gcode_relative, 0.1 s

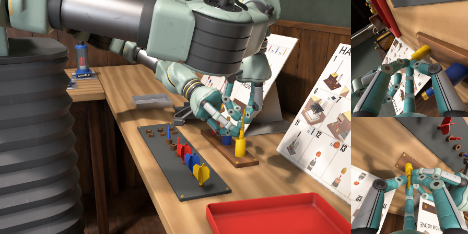R 574 -186 895, 0 10 -100, 6 99 10, 12, tips 0 -14 146, 12 7 147, -12 7 146. L 570 -163 855, 19 -91 -38, -7 37 -93, 0, tips 0 9 146, 8 -2 147, -6 -3 147. Base. Camera 82 -823 1164, 42 85 -32, 89 -45 -1

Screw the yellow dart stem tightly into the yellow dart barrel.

T1 G91 G1 X-0.4 Y0.1 Z0.1 A0.0 B-1.1 C11.8 S11.6
T2 G91 G1 X0.0 Y0.0 Z0.0 A0.0 B0.0 C0.0 S0.6
